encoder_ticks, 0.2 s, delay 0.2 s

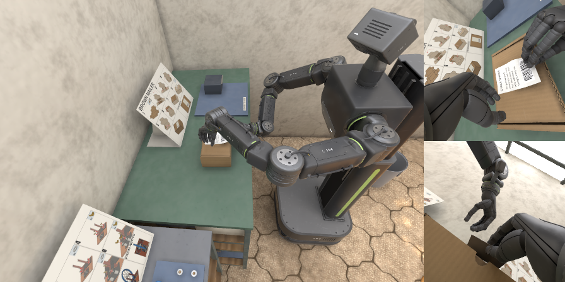R joints 57 32 -96 109 122 71 -70, 550 -3 102, 90 27 -34, 33 10 94, 0, tips 13 34 104, 17 43 105, 4 43 105, -11 37 102, -24 40 92. L joints 94 26 -92 76 89 -63 -12, 620 71 137, 6 24 -97, -51 84 17, 20, tips 13 -23 105, 18 -55 106, 3 -56 105, -10 -56 102, -23 -58 92. Torso joints 664. Base. Camera 486 679 844, 14 -65 -75, -99 -9 -10
2694,2412,955,3286,3436,2856,1247,0,13,34,104,17,43,105,4,43,105,-11,37,102,-24,40,92,3117,2346,1005,2914,3061,1335,1912,20,13,-23,105,18,-55,106,3,-56,105,-10,-56,102,-23,-58,92,664,0,0,2048

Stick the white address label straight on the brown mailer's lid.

2695,2411,955,3285,3437,2855,1247,0,15,42,101,17,36,102,4,40,104,-11,37,102,-24,40,92,3085,2249,976,2845,3030,1380,1947,20,13,-23,104,18,-56,105,3,-56,105,-10,-57,102,-23,-58,92,663,0,0,2048
